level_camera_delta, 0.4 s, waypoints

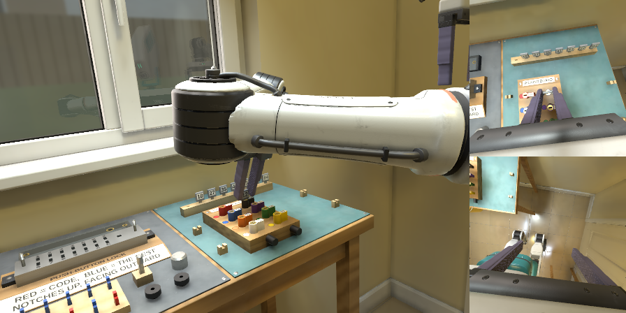R 510 29 740, 0 100 0, 84 0 55, 128. L 3 252 723, -22 91 35, 83 -1 55, 26. Base. Camera 1174, -2 22 98, 100 9 0

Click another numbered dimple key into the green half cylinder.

R500500500 L500485500501500501512 B500500500
